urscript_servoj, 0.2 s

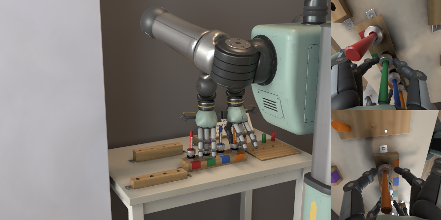R joints 99 13 -116 100 -66 6 -4, 477 -37 67, -3 -1 -100, -100 0 3, 39, tips 0 -29 145, 23 102 129, 0 28 147, -23 102 129. L joints 108 16 -128 106 -55 9 -29, 478 89 67, -2 1 -100, 90 -44 -3, 29, tips 0 24 144, 23 -78 145, 0 -22 146, -23 -79 145. Torso joints 698. Base. Camera -890 857 647, 88 -39 -27, -41 -91 -2
servoj([1.7318, 0.2212, -2.0258, 1.7367, -1.1441, 0.1110, -0.0709]) # right
rq_move(176) # right
set_thumb([0.000, -0.029, 0.145]) # right
set_index([0.023, 0.102, 0.129]) # right
set_middle([0.000, 0.028, 0.147]) # right
set_ring([-0.023, 0.102, 0.129]) # right
servoj([1.8763, 0.2756, -2.2352, 1.8417, -0.9588, 0.1562, -0.5143]) # left
rq_move(197) # left
set_thumb([0.000, 0.024, 0.144]) # left
set_index([0.023, -0.078, 0.145]) # left
set_middle([0.000, -0.022, 0.146]) # left
set_ring([-0.023, -0.079, 0.145]) # left
set_torso([0.698])
set_base([0.000, 0.000, 0.0000])

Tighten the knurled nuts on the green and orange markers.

servoj([1.7402, 0.2176, -2.0378, 1.7384, -1.1314, 0.1166, -0.0643]) # right
set_ring([-0.023, 0.103, 0.129]) # right
servoj([1.8567, 0.2912, -2.2091, 1.8369, -0.9834, 0.1482, -0.3642]) # left
rq_move(181) # left
set_thumb([0.000, 0.029, 0.144]) # left
set_index([0.023, -0.085, 0.141]) # left
set_middle([0.000, -0.027, 0.146]) # left
set_ring([-0.023, -0.086, 0.141]) # left
set_base([0.000, 0.000, 0.0001])
